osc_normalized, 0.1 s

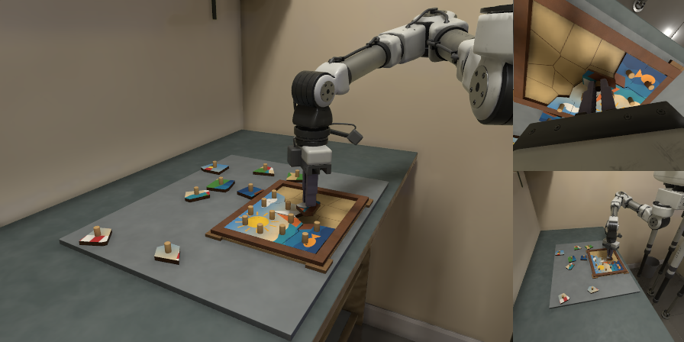R 555 -6 68, 0 0 -100, -63 77 0, 10. Base. Camera 294 650 390, 48 -81 -35, -86 -50 -1

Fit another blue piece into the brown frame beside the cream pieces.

[0.001, 0.001, -0.016, 0.000, 0.000, 0.000, 1.00, 0.000, 0.000, 0.000]
